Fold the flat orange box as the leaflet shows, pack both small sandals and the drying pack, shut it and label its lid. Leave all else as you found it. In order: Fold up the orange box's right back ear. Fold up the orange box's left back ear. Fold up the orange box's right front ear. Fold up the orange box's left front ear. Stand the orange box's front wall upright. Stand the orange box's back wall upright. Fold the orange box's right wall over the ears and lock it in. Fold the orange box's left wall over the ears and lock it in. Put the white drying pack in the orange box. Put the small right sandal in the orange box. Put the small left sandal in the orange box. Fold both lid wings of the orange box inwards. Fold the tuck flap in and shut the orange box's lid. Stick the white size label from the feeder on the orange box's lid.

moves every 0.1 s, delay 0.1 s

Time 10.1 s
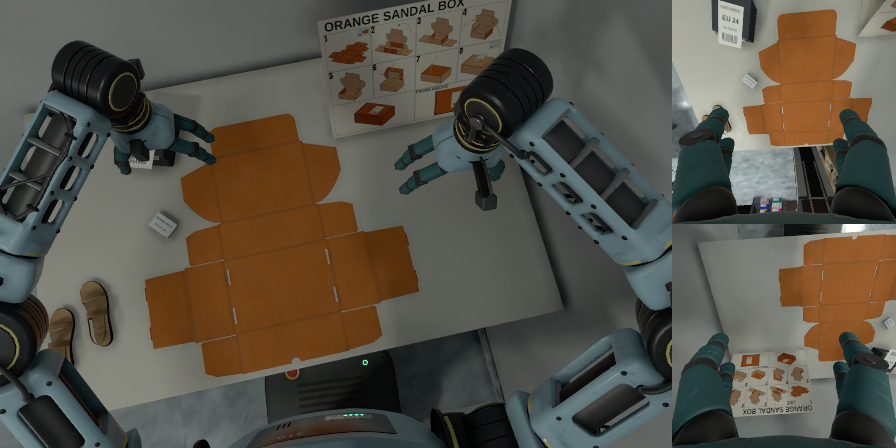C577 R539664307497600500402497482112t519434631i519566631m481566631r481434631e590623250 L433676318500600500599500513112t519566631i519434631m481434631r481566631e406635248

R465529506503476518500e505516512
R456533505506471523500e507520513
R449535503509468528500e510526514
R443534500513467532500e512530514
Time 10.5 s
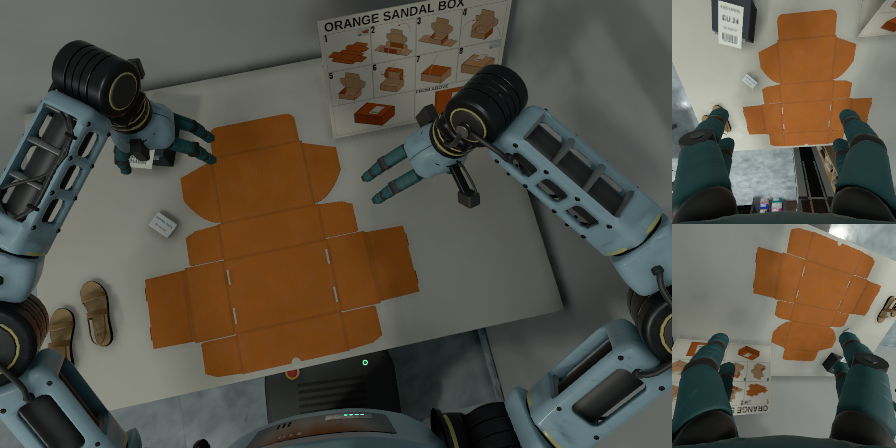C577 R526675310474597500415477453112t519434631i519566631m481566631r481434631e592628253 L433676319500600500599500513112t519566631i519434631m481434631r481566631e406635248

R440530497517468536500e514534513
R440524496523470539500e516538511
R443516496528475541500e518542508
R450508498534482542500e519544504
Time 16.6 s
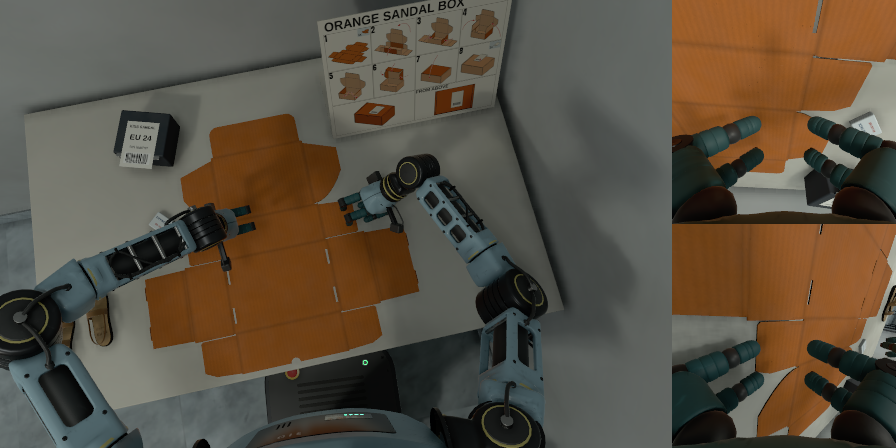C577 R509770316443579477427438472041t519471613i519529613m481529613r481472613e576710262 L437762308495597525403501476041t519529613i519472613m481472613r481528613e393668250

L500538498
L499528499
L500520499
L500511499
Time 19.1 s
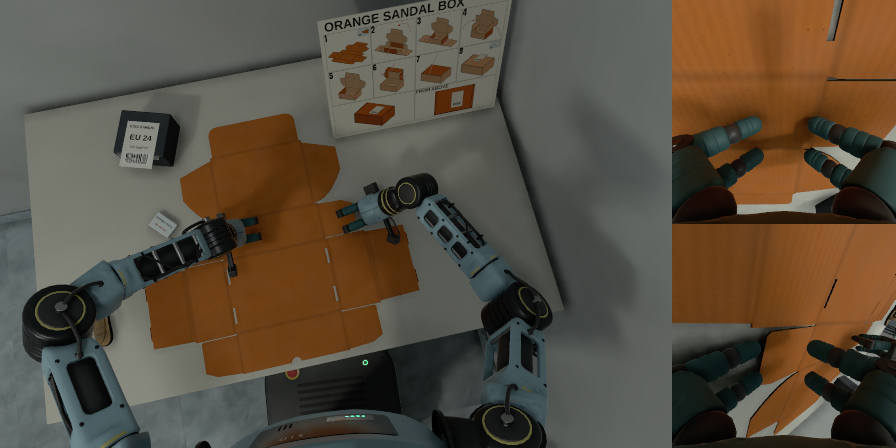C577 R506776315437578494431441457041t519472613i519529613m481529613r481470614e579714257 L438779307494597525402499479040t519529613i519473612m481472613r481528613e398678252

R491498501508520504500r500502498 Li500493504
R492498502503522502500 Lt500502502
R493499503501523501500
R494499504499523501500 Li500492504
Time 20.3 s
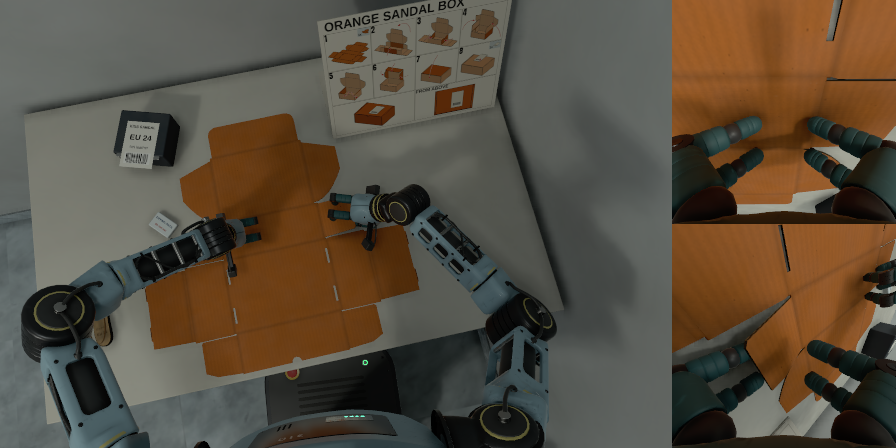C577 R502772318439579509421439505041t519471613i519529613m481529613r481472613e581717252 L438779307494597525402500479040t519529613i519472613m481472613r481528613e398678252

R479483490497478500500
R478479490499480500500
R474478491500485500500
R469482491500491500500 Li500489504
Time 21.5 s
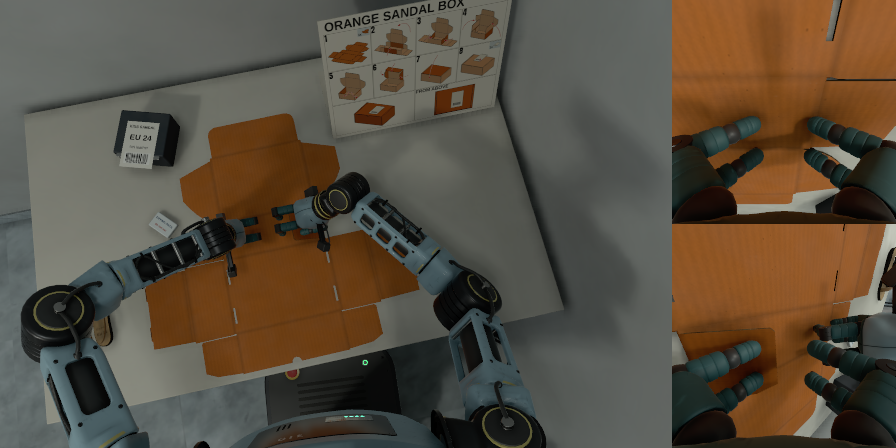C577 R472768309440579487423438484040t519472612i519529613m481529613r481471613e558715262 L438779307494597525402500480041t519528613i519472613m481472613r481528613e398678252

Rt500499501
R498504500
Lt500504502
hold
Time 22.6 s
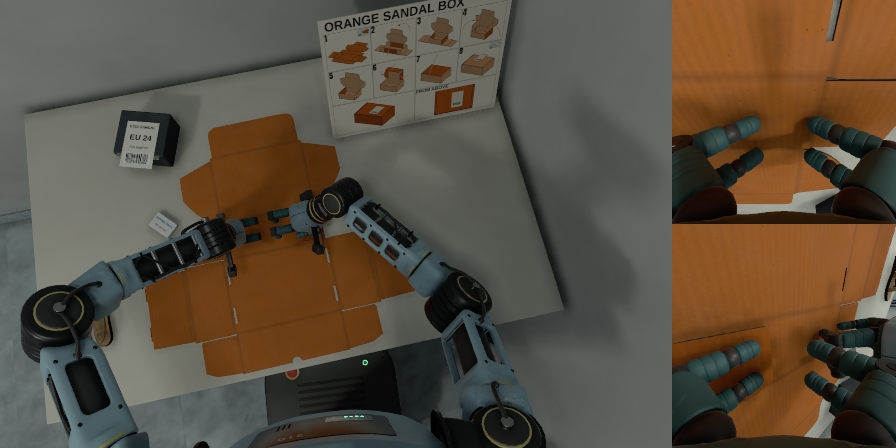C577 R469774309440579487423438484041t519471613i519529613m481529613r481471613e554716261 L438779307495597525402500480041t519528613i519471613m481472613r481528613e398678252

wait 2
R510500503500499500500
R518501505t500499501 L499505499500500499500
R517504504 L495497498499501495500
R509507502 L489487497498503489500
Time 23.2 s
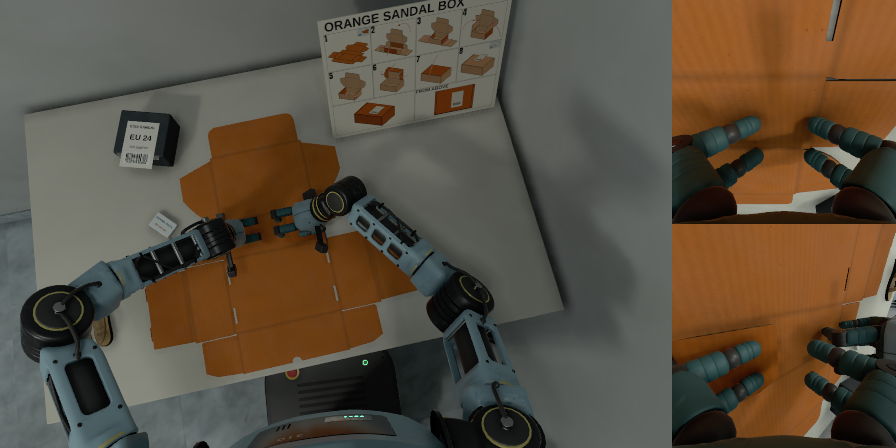C577 R472774310440579487423438483040t519472612i519529613m481529613r481472613e556716261 L438779307495597525402500480041t519528613i519471613m481472613r481528613e397678252

R502509500 L484479495498504485500t500504502i500490503
R500510498 L481476492497505483500t500500499i500500498
Rr500497501 L479481489497505483500t500498498i500505496
R499508498t500496502r500496502 L476486488496505484500
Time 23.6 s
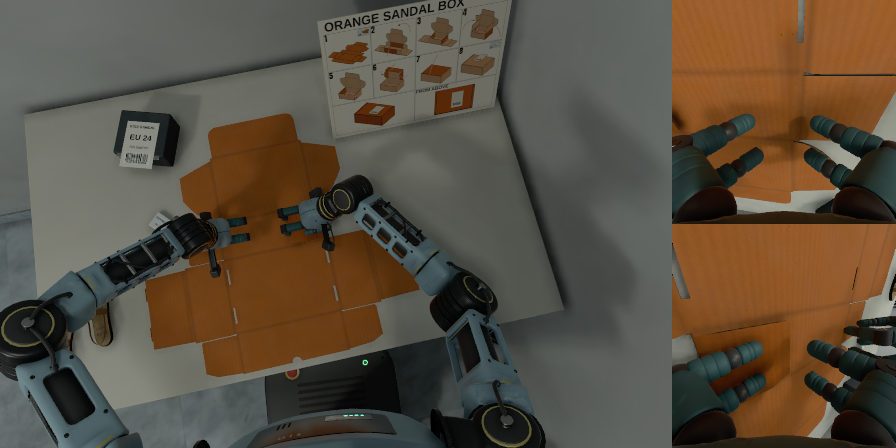C577 R474775311440579487423439483038t519474611i519529613m481529613r481474611e556716261 L433773305511597521402515484050t519531615i519466617m481472613r481528613e389676245

Rt500495503r500494503 L474490486496505484500t500499499i500503497
Rt500493504r500493504 L472491484496506484500
Rr500492504 L473492483496506483500
Rt500492504 L474494484496506483500
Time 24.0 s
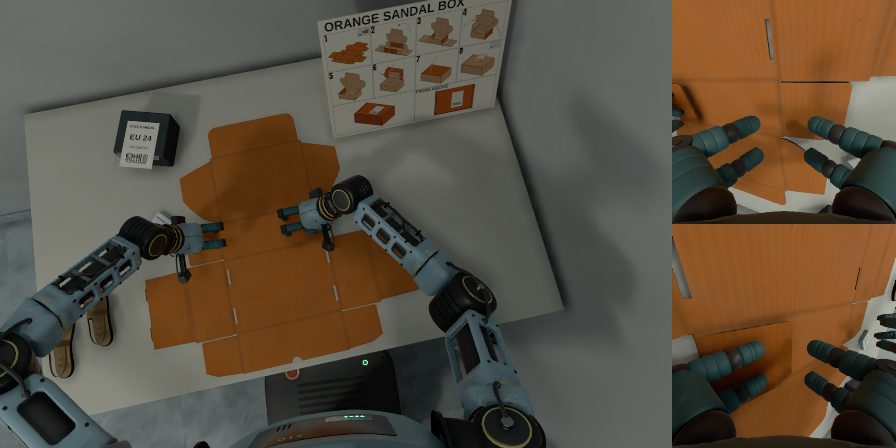C577 R475776311441579487423439483037t519475610i519529613m481529613r481475610e556716261 L425769300531594515406533489042t519529613i519471613m481472613r481528613e380676234

Rt500491505r500491505 L477501487496506483500
R499507498t500490505r500490505 L480508491497506484500
Rt500490505r500490505 L485516494497505485500
Rt500489505r500489505 L490519497497504487500
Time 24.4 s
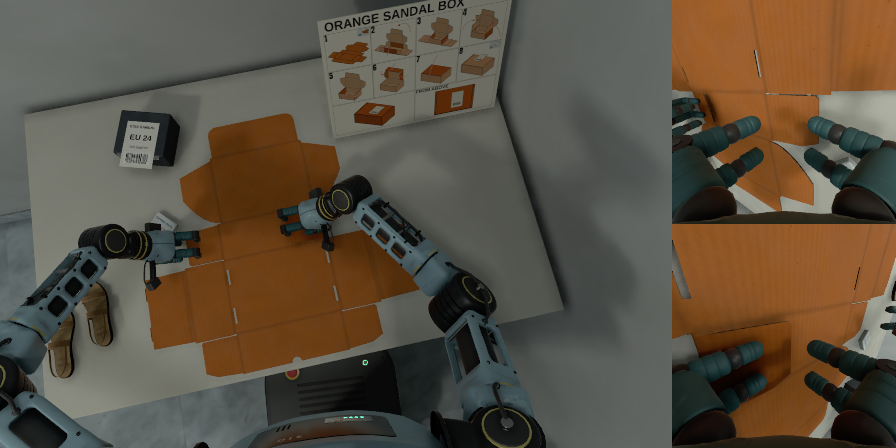C577 R474775311441580487422439483038t519474611i519529613m481529613r481474611e556715261 L416768295551586508414551493041t519529613i519471613m481472613r481528613e377681227

Rr500489505 L495515499498503491500
Rt500489505r500488505
Rt500488505r500488505
Rr500487505
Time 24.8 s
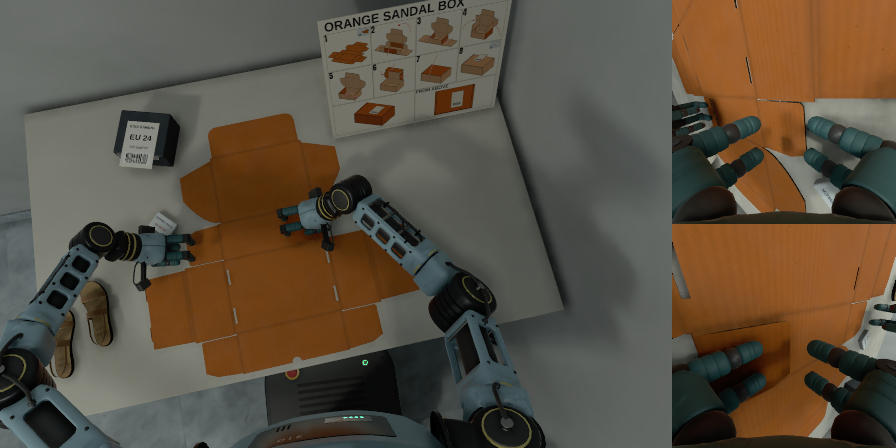C577 R474775311441580487422440483039t519474612i519529613m481529613r481474612e556715261 L414773294561579504421562495041t519529613i519471613m481472613r481528613e380687229

Rt500487505
Rr500487505
Rr500486505
Rt500487504
Rt500486504 L501500501
Rr500486504
hold
Rr500486504
hold
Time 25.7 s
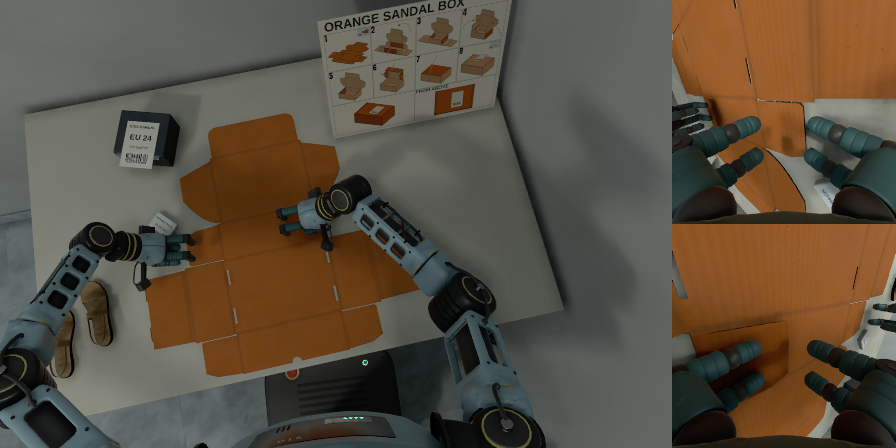C577 R474775310441580487422440483041t519472612i519529613m481529613r481472612e556715261 L414773294562579504421562495041t519529613i519471613m481472613r481528613e380687230

Rt500486505r500486505
L501504501e502499504
Rr500485505 L502509501
L504511502
L506509501500502500500
L508505502500504500500
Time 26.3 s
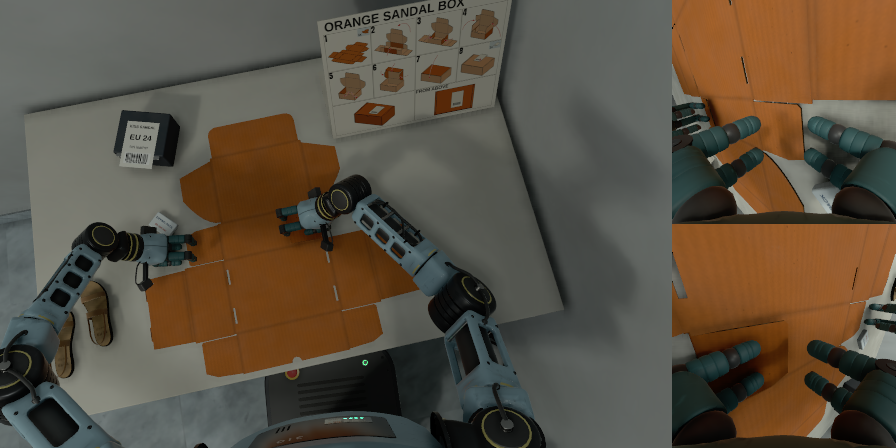C577 R474775310441580487422440483041t519471613i519529613m481529613r481472613e556715262 L414776295562579504421562495041t519529613i519471613m481472613r481528613e381688231

L509502501500506501500
L508501501500506501500
L506500501500504500500
L506500501503502499500
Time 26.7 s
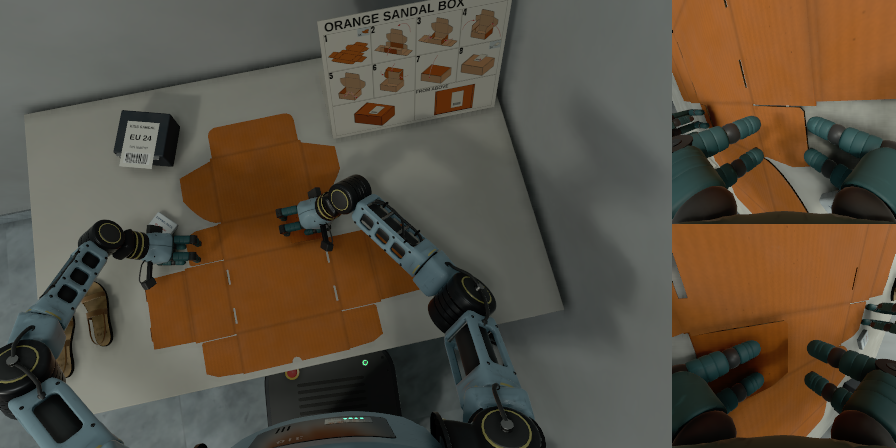C577 R474775310441580487422440483041t519471613i519529613m481529613r481471613e556715262 L416777295561579501421561499041t519528612i519471613m481472613r481528613e382688233

L506498500509501499500
L506498500514500499500
L506497500517497499500
L506497502518493500500
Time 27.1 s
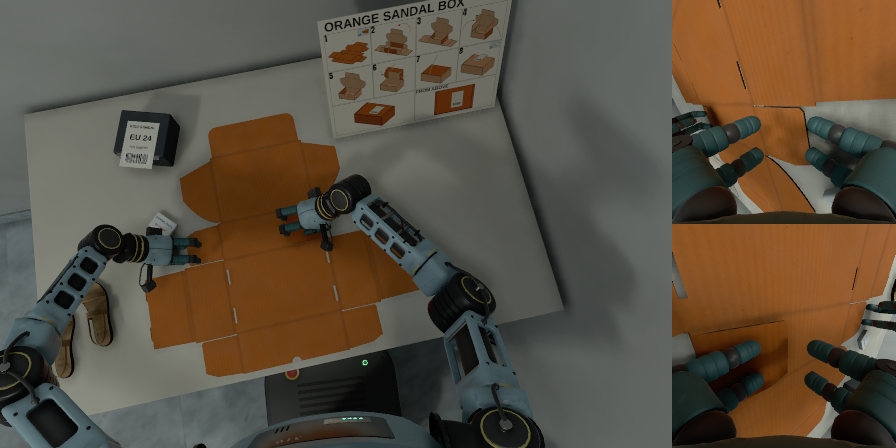C577 R474775310441580487422440483041t519471613i519529613m481529613r481471613e556715262 L416776294561579507421561506041t519528613i519471613m481472613r481530614e380688229

L507497503518489501500
L508497504514485501500r500498498
L508498505509481500500r500497498
L507499506504478499500e495492493
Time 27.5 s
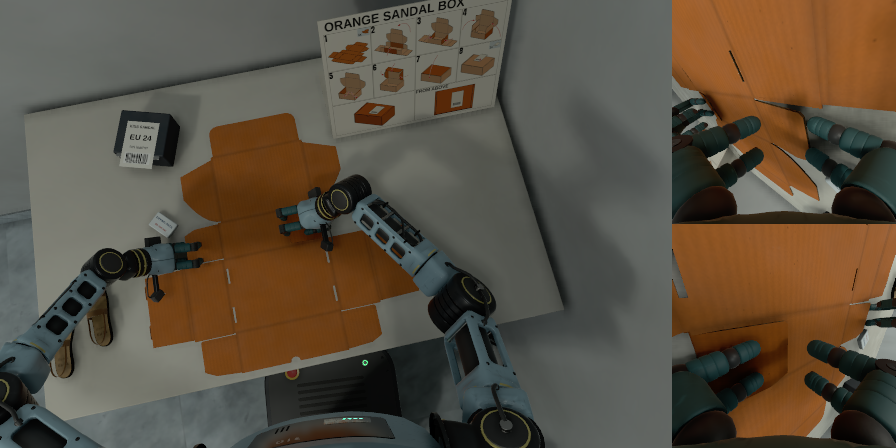C577 R474775311441580487422440483041t519471613i519529613m481529613r481471613e556715262 L417775295558577528419558509041t519528613i519471613m481472613r481530614e375686220

Re499501500 L506500507501477499500
L505500507499477499500
L504500507497478498500
L502498507494481496500
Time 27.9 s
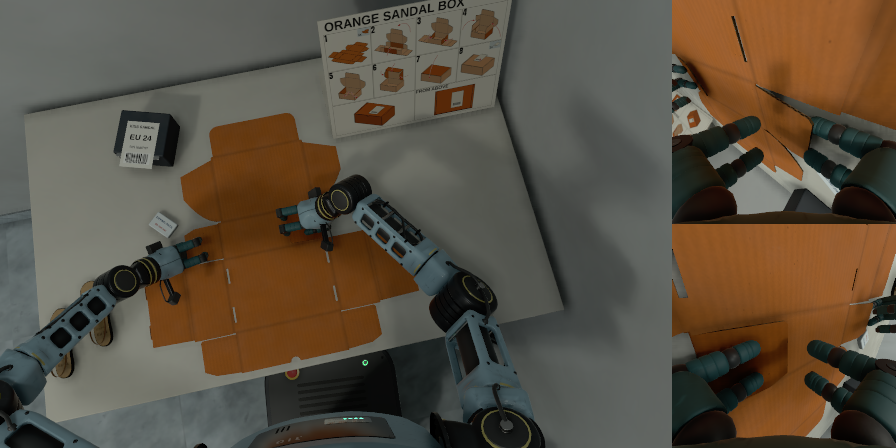C577 R474774311441580487422440483041t519471613i519529613m481529613r481471613e556715262 L418775298546575548419558487041t519529613i519471613m481472613r481528612e374682219

L501496506488486492500
L501494505484494490500r500501501
L503492503482501489500
L508491502484509491500
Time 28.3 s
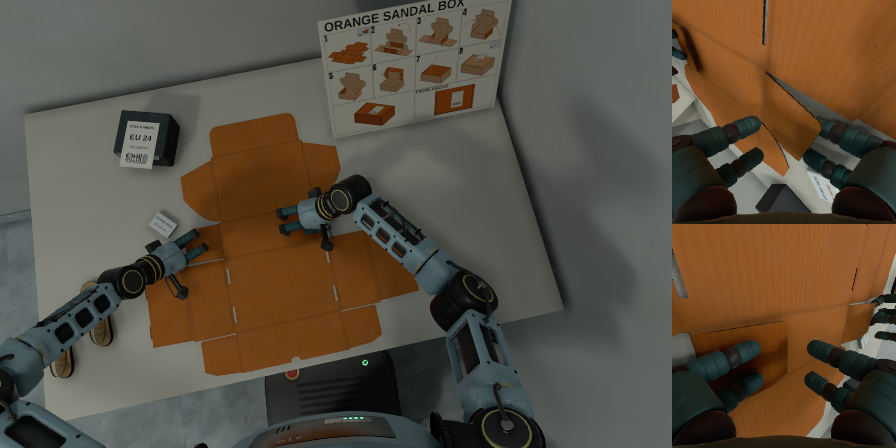C577 R474774311441580487422440483041t519471613i519529613m481529613r481471613e556715262 L418774299543577546428560466042t519529613i519471613m481472613r481527612e374679223

Rt500486504 L517491502489515494500r500501501
Rr500486504 L523489502494519496500
L524484501497521498500
L525480502499519500500t500499499
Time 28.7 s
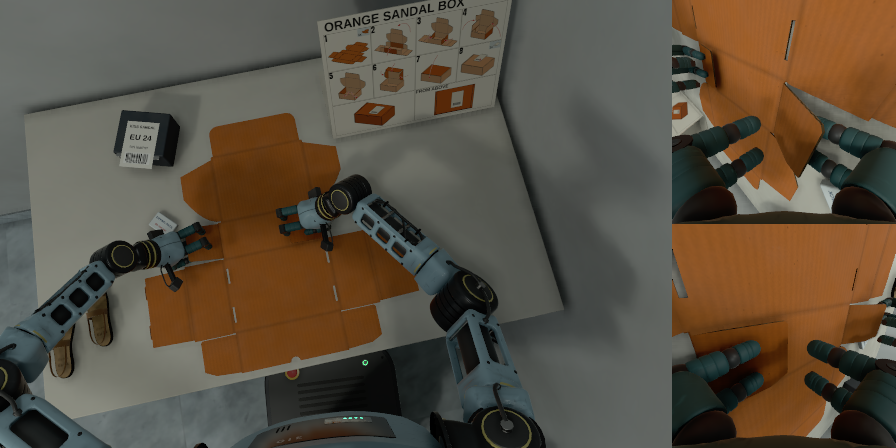C577 R474775311441580487422440483041t519471613i519529613m481529613r481471613e557715262 L423771299555579527428561467042t519529613i519471613m481472613r481528613e376681227

L527479504499515500500e507491515
L532482506500510500500e508492516
L535488507e509492517
L537496508e511498517
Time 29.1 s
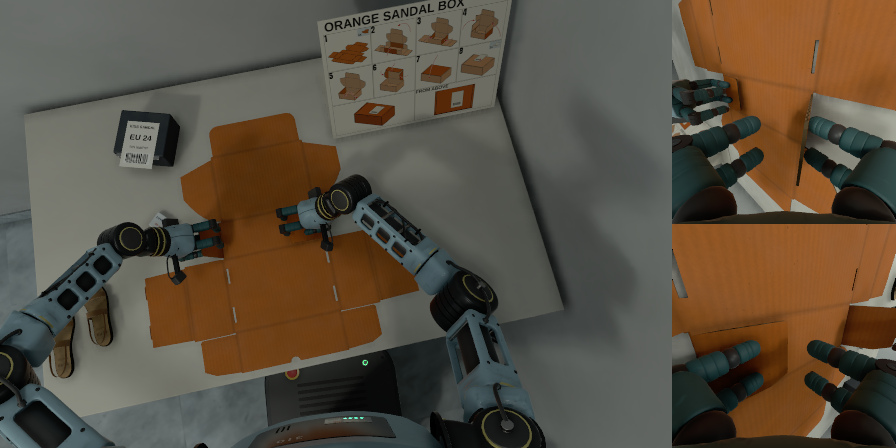C577 R474775311441580487422440483041t519471613i519529613m481529613r481471613e556714262 L432764300560579515423562482041t519529613i519471613m481472613r481529613e379679232

L537504509e514503519
L535512509e516508519
L532520508e519512521
L527524506
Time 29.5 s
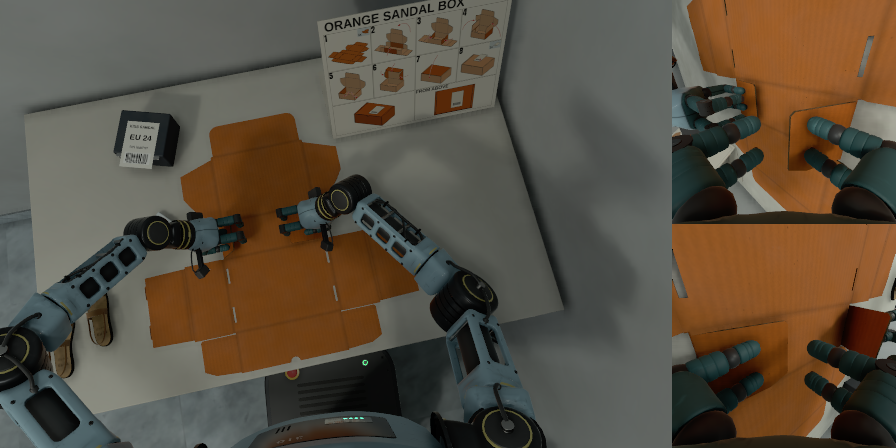C577 R474775311441580487422440483041t519471613i519529613m481529613r481471613e556714262 L444763302560579514423562483041t519528612i519471613m481472613r481529613e384679239

L519525505
L512520503
L506512501t500501501
hold
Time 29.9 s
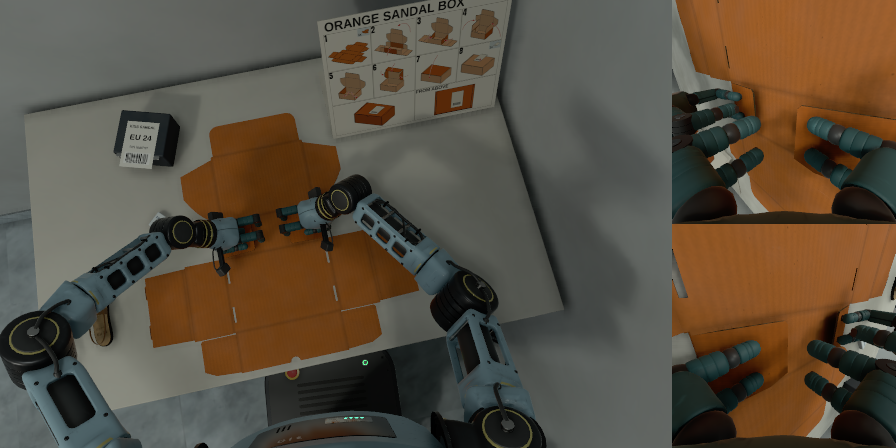C577 R474775311441580487422440483041t519471613i519529613m481529613r481471613e556715262 L453771304560579514423562483041t519528612i519471613m481472613r481529613e389684244

hold
L500501501
hold
hold
hold
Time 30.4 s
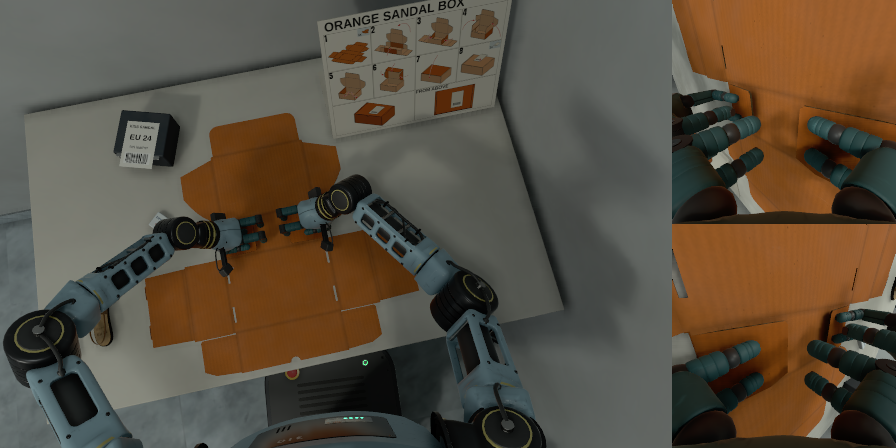C577 R474775311441580487422440483041t519471613i519529613m481529613r481471613e556715262 L453773305560579514423562483041t519529613i519471613m481472613r481529613e390685244

R497492498 L493488501
R496474499 L485476502500501500500
R506465501r500488503 L476470499
R519467499500501502500t500493499r500500498 L474473491499501501500
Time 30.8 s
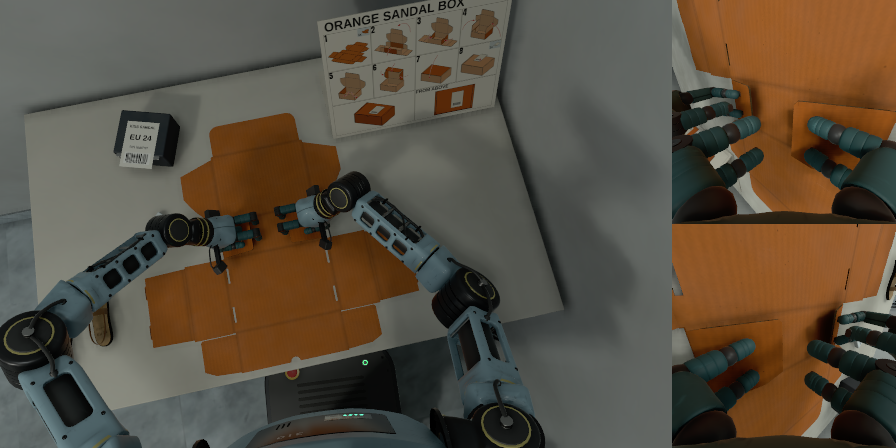C577 R473770311441579487422439483048t519465618i519529613m481529613r481465617e557714263 L450769306560579514423562483041t519529613i519471613m481472613r481529613e388683242

R529478481500502501500t500498497r500505496 L481481472497501505500e483478484
R530488460500503501500t500503500i500494498m500494498r500507499 L491488454494502510500
R531494446500503500500t500510497i500487494m500487494r500514496 L500494442491502513500e487478485
R533496443500503500500t500505497i500501501m500501501r500502498 L504497438490502514500e488488483
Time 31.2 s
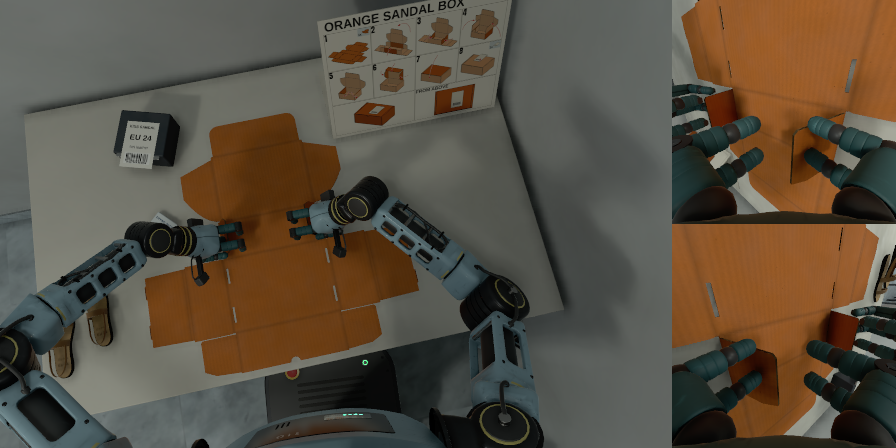C577 R482762303440579489422439485044t519467617i519526612m481526612r481470615e570715260 L443762295554583510419555482041t519529613i519471613m481472613r481529613e381675236

R537498445499503501500t500504498i500499500m500499500r500505497 L507501438490502514500e490497484
R541501448499503501500t500499498i500508503m500508503r500496499 L509504439490503514500e493502488
R545503452499503500500 L511507440490503514500e497505494
R547504454499503500500 L513509440490502514500e502508501
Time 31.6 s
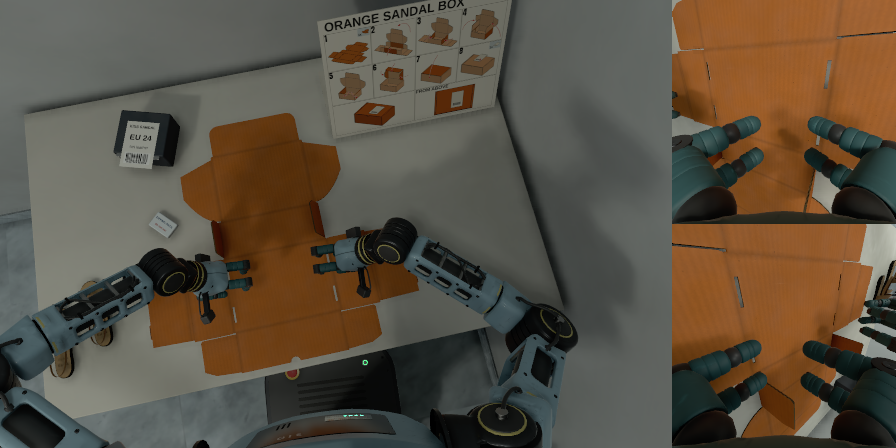C577 R496762285439579492422438488038t519472614i519526612m481526612r481474613e590715247 L445763273539592498410538478041t519529613i519471613m481472613r481529613e377672229

R548504455499503500500r500498500 L514511440490502514500e505508507
R548506456499503500500 L515512440490502514500
R543514457499504500500 L514515441490503515500e512514518
R536523460499504500500 L513519445490503515500e516521521
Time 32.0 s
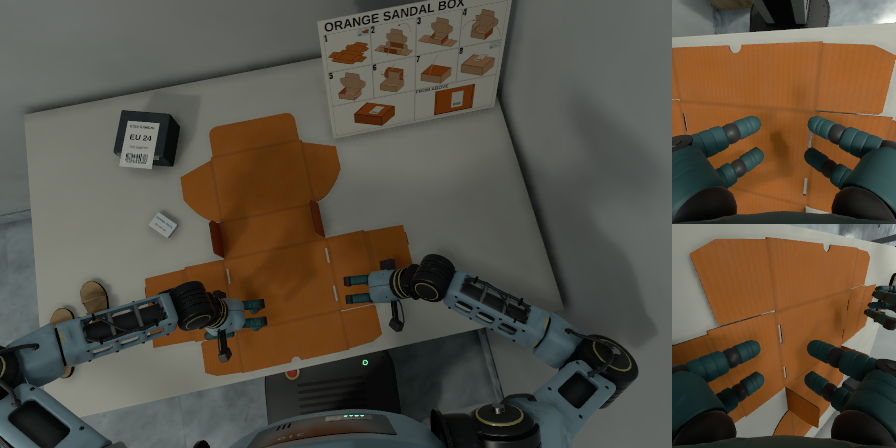C577 R513763269439579495421439492041t519471613i519529613m481529613r481472613e608705234 L450767252523596486405519477041t519529613i519471613m481472613r481529613e377674230

R526527467 L511526456491502513500e520527522
R517526476499502500500 L508532469493502511500e523527522
R509517486 L504530483495501507500e518521516
L501523492e512514509
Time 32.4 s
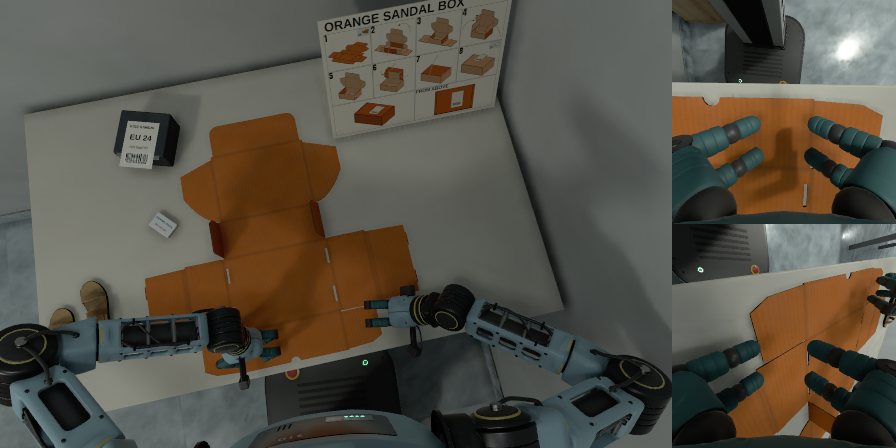C577 R521771259438579496421438495041t519471613i519529613m481529613r481471613e615697226 L453775238508597477402503478041t519529613i519471613m481472613r481529613e384683238

L500513497
hold
hold
hold
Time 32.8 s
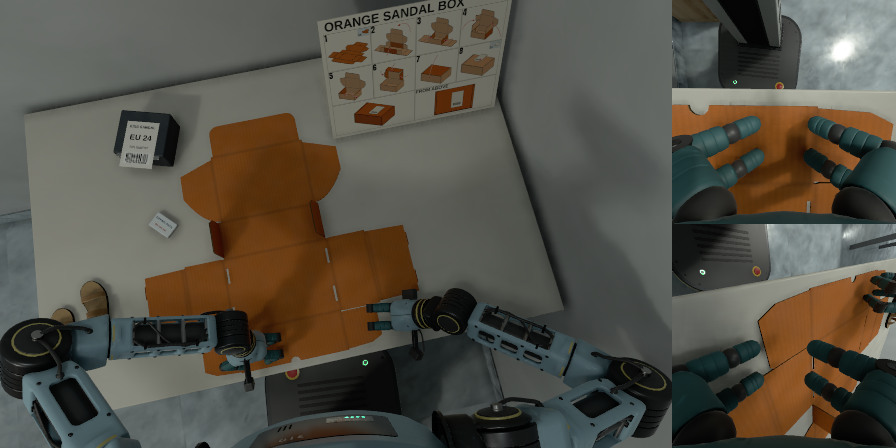C577 R522773257438579497421438496041t519471613i519529613m481529613r481471613e615696225 L454779236505597476402500479041t519529613i519471613m481473612r481528612e387686240

R499500500 Lm500498502
Lr500502502
R498500500 Lm500497502
Lm500497503
hold
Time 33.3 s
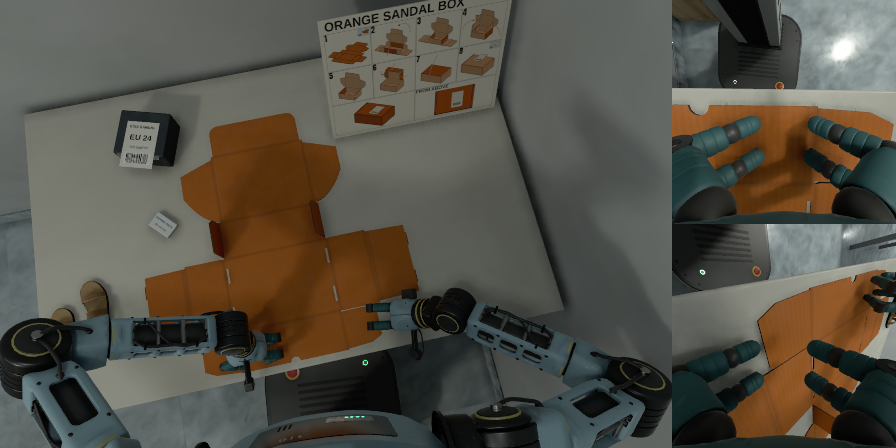C577 R522774258438579496421438496041t519471613i519529613m481529613r481471613e615697225 L454779236505597476402500479041t519529613i519471613m481473612r481528612e387686240

Lr500503502
Lm500496503
Lr500503503
Lm500496504
R498503499 Lr500504503
R497509498 Lm500495504
R495511497500501500500
